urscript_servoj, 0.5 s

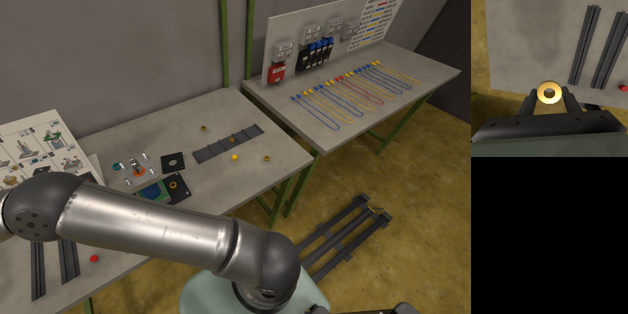R joints -48 58 38 59 -34 72 66, 327 613 95, 1 0 -100, 27 -96 0, 49. Torso joints 533. Base. Camera -3 111 678, 53 -33 -78, -53 -85 0
servoj([-0.8292, 1.0209, 0.6709, 1.0251, -0.5948, 1.2637, 1.1499])
rq_move(141)
set_torso([0.533])
set_base([0.000, 0.000, 0.0000])

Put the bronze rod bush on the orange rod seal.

servoj([-0.5946, 0.7726, 0.7448, 1.3322, -0.5277, 1.2388, 1.1531])
rq_move(164)
